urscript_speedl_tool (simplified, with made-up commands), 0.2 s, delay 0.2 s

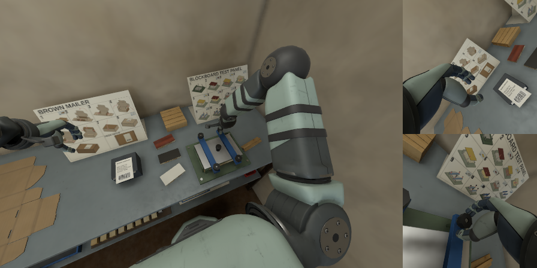R 109 588 482, 1 100 -1, 10 1 99, 44, tips 11 12 105, 20 67 105, 5 68 105, -8 34 54. L -390 346 227, 0 100 1, 23 1 -97, 36, tips 12 -15 104, 20 -63 105, 6 -63 105, -8 -34 55. Base. Head -23 53. Camera 694, 0 80 60, 100 0 0

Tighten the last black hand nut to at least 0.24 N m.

right: speedl(in_tool([0.051, -0.028, -0.080, 0.00, 0.01, -1.10]), a=5)
right: rq_move(115)
right: set_thumb([0.000, 0.000, 0.000])
right: set_index([0.000, 0.000, 0.000])
right: set_middle([0.000, 0.000, 0.000])
right: set_ring([0.000, 0.000, 0.000])
left: speedl(in_tool([-0.001, 0.002, 0.000, 0.00, 0.00, 0.00]), a=5)
left: rq_move(143)
left: set_thumb([0.000, 0.000, 0.000])
left: set_index([0.000, 0.000, 0.000])
left: set_middle([0.000, 0.000, 0.000])
left: set_ring([0.000, 0.000, 0.000])
set_base([0.000, 0.000, 0.00])
set_head([0.00, 0.00])
